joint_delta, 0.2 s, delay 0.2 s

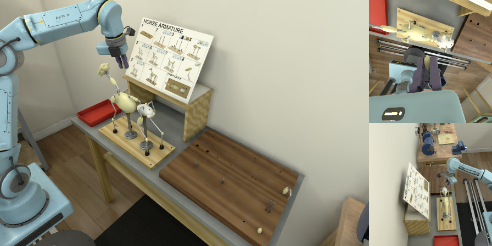R joints -26 19 -56 67 -124 -108 -20, 543 -86 379, 24 0 -97, 48 -87 12, 11. Torso joints 463. Base. Camera 70 -734 714, 64 47 -61, 62 -78 6

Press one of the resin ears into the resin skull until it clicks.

R474485536508454520304489
